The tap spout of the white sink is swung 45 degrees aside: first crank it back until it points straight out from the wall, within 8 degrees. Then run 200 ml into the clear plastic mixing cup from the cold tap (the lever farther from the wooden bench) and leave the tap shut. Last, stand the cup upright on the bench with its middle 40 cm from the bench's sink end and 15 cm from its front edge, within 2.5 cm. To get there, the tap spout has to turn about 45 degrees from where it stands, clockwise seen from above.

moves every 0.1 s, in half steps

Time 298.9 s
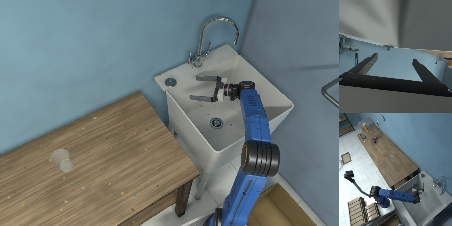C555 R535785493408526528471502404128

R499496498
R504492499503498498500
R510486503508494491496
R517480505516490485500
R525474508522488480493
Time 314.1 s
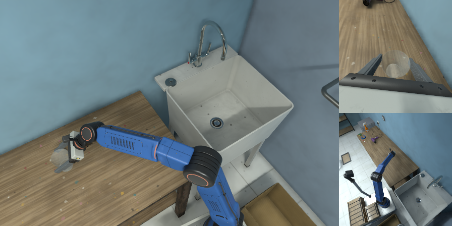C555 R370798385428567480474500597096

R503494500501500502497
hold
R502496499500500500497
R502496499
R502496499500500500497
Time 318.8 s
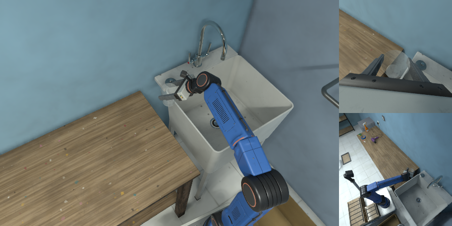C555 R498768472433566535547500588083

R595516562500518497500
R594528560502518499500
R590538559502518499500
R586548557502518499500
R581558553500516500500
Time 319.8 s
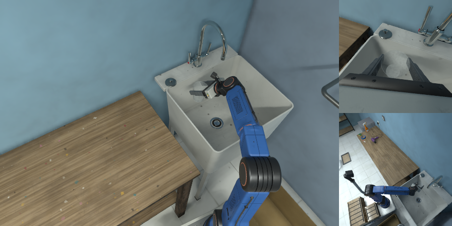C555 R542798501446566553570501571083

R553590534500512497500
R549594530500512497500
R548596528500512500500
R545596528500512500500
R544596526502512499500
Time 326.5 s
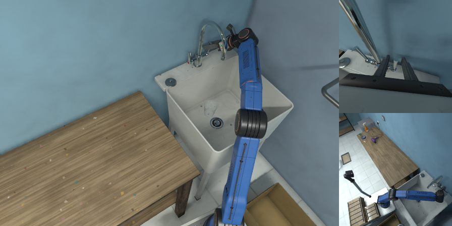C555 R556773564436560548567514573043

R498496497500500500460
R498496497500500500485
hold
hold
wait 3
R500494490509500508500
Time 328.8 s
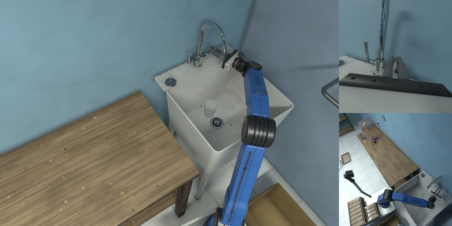C555 R561773557425505566566497575013

hold
hold
hold
hold
hold
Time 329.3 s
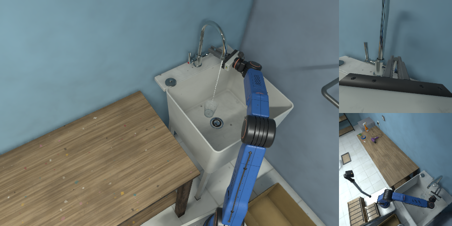C555 R561773557425505566566497575013

hold
hold
hold
hold
hold
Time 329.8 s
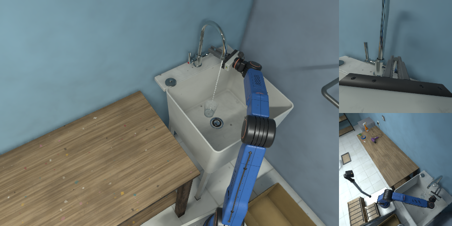C555 R561773557425505566566497575013

hold
hold
hold
hold
hold
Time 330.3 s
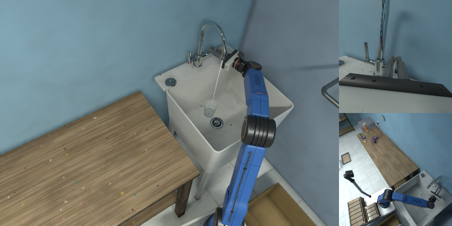C555 R561773557425505566566497575013

hold
hold
hold
hold
hold
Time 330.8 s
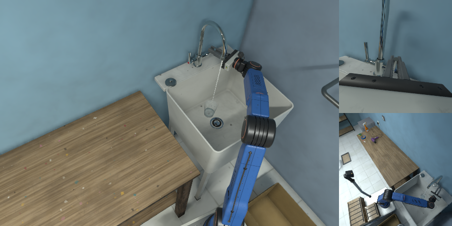C555 R561773557425505566566497575013

hold
hold
hold
hold
hold
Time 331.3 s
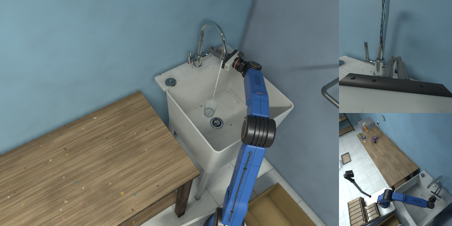C555 R561773557425505566566497575013

hold
hold
hold
hold
hold
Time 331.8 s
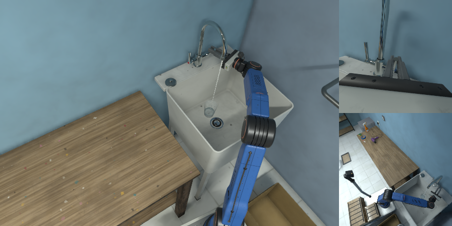C555 R561773557425505566566497575013

hold
hold
hold
hold
hold
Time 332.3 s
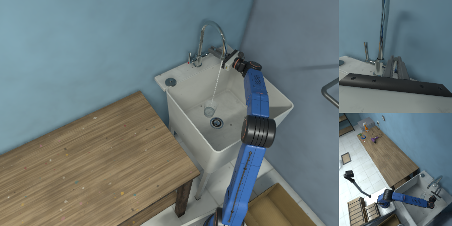C555 R561773557425505566566497575013

hold
hold
hold
hold
hold
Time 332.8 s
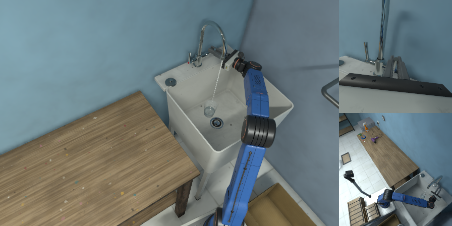C555 R561773557425505566566497575013

hold
hold
hold
hold
hold
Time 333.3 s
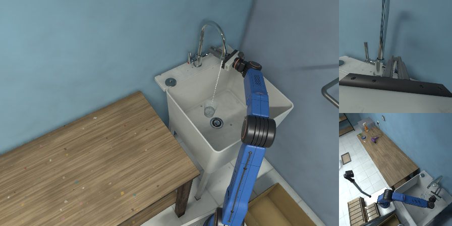C555 R561773557425505566566497575013

hold
hold
hold
hold
hold
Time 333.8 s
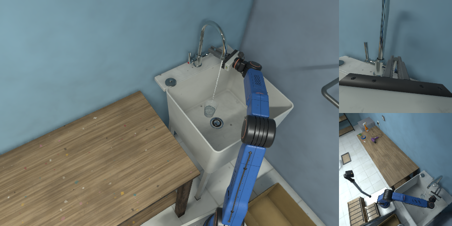C555 R561773557425505566566497575013

hold
hold
hold
hold
hold
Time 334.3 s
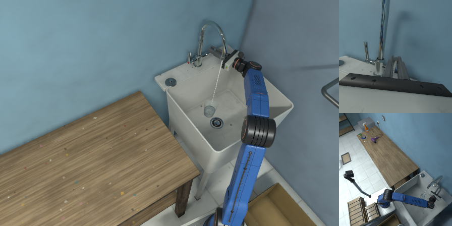C555 R561773557425505566566497575013

hold
hold
hold
hold
hold
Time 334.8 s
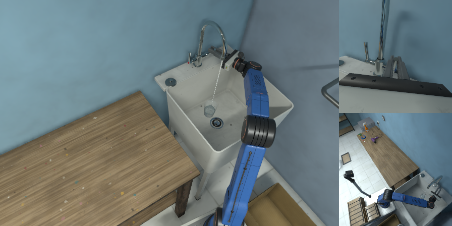C555 R561773557425505566566497575013

hold
R495500494496500498500
R493498498489500493500
R491498502480498488500
R488496507473498483500
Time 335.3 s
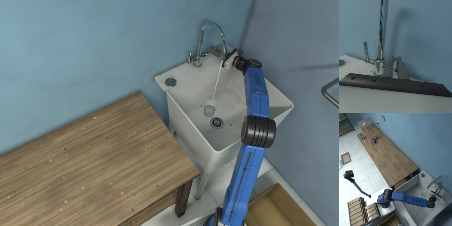C555 R560773558425513565566499575013

R486496508471498482500
R486496508471500482500
R486496511470500485500
R486496511470500485500
R486496511472498487500
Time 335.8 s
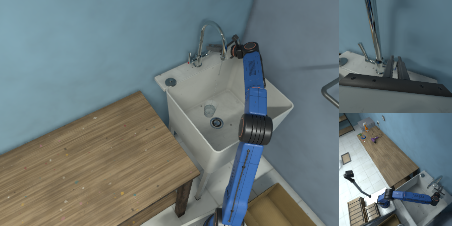C555 R558773561431544558567506574013

R486496511473498488500
R486498511476500489500
R486496514483500495500
R486496514493500501500
R487494510
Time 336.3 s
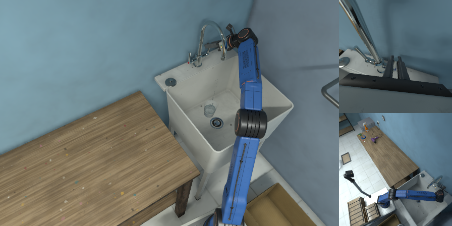C555 R556773564437561548567512573013

hold
hold
R496494501500500503517
R498494497500500503529
R498494494
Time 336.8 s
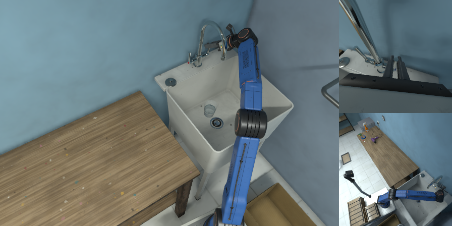C555 R556773564437561548567512573013

hold
hold
R500496497
hold
R502496496
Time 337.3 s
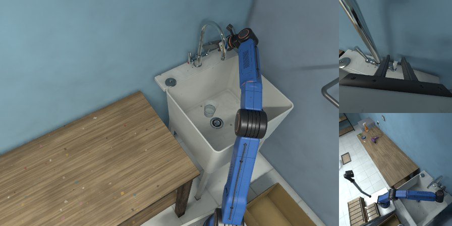C555 R556773564436560548567513573042

R513490484
R529488472500500500510
R545500451500502497500
R553520432500504497518
R546538423502506496500
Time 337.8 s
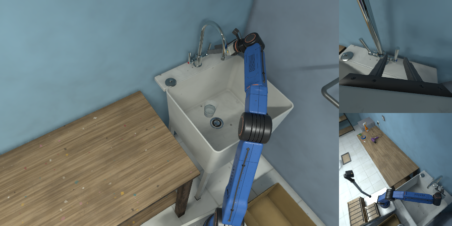C555 R565775554437560549568513572060

R534560424501506494510
R521574430501508494500
R515580432501508494518
R509584434501508494500
R506584437499508493517
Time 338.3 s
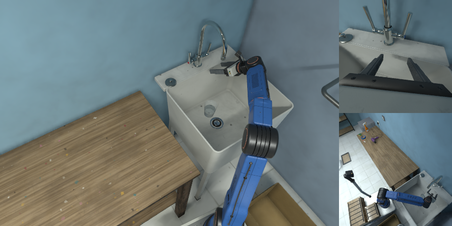C555 R572795536443561555574509567088

R504584438499508493500
R504584438499508493500
R505586439499508493500
R505586439501506494500
R504586438501506494500
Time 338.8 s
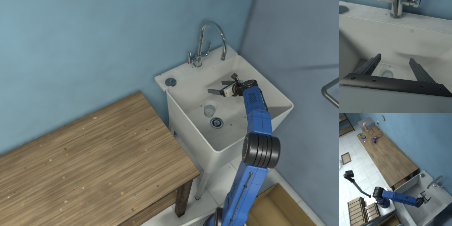C555 R573820520451563559579504561105

R506584437498508494500
R505580439498508494500
R505576445499508496500
R504558456499506496500
R502536470
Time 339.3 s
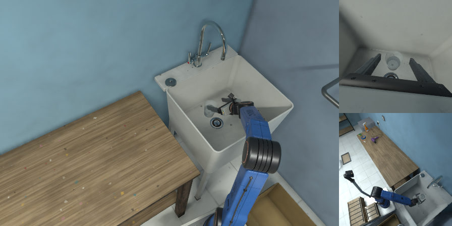C555 R575841505458565563583501556105

R500516484
hold
hold
hold
R492508506
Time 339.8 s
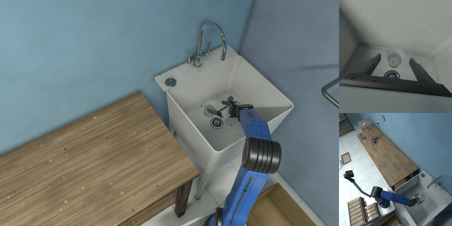C555 R575843504458566562583500556105

R487522516502502499497
R480538529
R475546536500500500500
R473546540500498500497
R475540536
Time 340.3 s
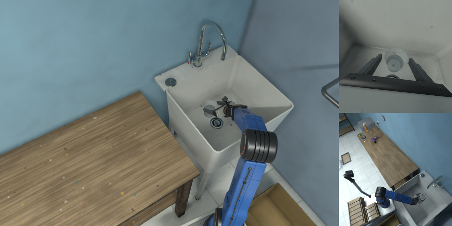C555 R570854511458566562583500555099

R480530529500500500497
R485520520
R493506511
hold
R499496498
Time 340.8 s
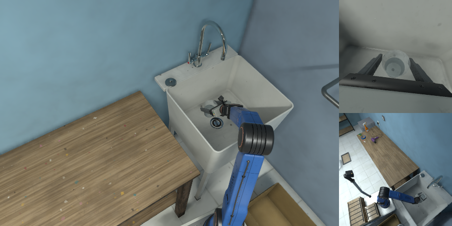C555 R567860516459567562583500555096

R499496498501500502497
hold
R500496497500500500497
hold
R499494498502500499497
